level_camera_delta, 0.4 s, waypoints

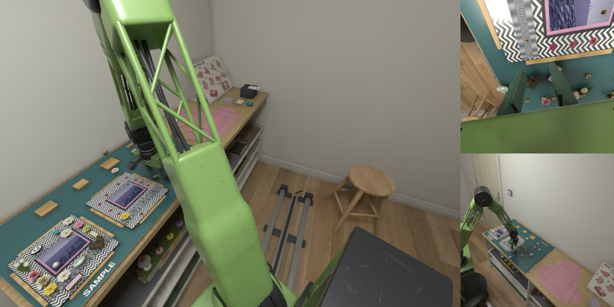R -314 613 594, 0 100 0, -94 0 33, 43. Base. Camera 671, 0 63 78, 100 0 0

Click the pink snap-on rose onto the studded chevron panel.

R537501593501446500500 B500500500
